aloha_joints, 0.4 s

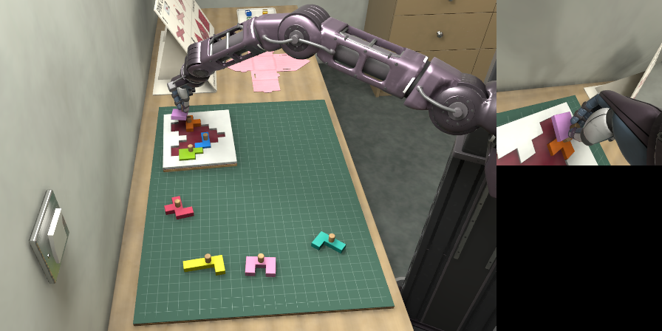R joints 17 108 -100 50 133 -32 60, 9 -794 81, 0 0 -100, -51 -86 0, 5, tips 13 30 105, 20 47 105, 5 47 106, -8 34 52, -18 33 47. Torso joints 618. Base. Camera 859 -207 788, -67 -32 -67, -42 91 -1
[0.292, 1.890, -1.737, 0.866, 2.327, -0.551, 1.048, 0.06, 0.013, 0.030, 0.105, 0.020, 0.047, 0.105, 0.005, 0.047, 0.106, -0.008, 0.034, 0.052, -0.018, 0.033, 0.047, 0.618, 0.000, 0.000, 0.000]

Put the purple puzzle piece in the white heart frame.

[0.327, 1.829, -1.757, 0.763, 2.346, -0.579, 1.004, 0.00, 0.013, 0.036, 0.103, 0.020, 0.045, 0.105, 0.005, 0.043, 0.105, -0.008, 0.034, 0.052, -0.017, 0.033, 0.047, 0.618, 0.000, 0.000, 0.001]
